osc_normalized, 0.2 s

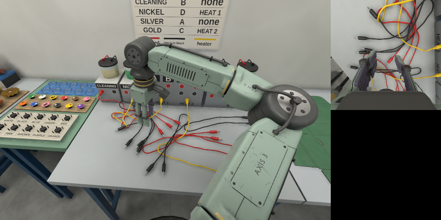R 655 100 897, 1 1 -100, 93 -35 1, 48. Base. Camera 240 5 1301, 75 5 -66, 6 -100 0

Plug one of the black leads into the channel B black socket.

[-0.001, -0.002, -0.002, 0.003, -0.007, 0.660, 0.20, 0.000, 0.000, 0.000]
